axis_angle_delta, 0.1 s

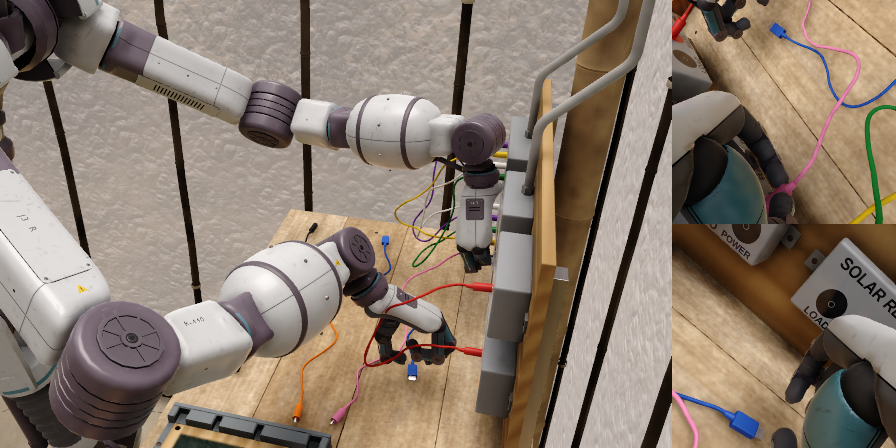R 698 -158 44, 6 -10 -99, 99 -11 7, 15, tips 24 34 133, 26 83 135, 9 55 93. L 845 79 115, 33 37 -87, 20 87 45, 0, tips 25 -44 133, 28 -70 136, 9 -56 78. Base. Camera 571 -1039 872, -1 85 -52, 100 2 0

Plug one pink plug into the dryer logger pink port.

right position: 0.0 0.0 0.0; thumb: 0.0 -0.1 0.0; index: 0.0 0.0 0.0; middle: 0.0 0.0 0.0
left position: 0.4 -0.2 0.0; rotation: -0.23 -0.17 -0.96 2.1; gripper: 0.0; thumb: 0.2 -1.6 -0.8; index: 0.2 1.4 -0.9; middle: 0.0 0.0 0.0
base: 0.0 0.0 0.0
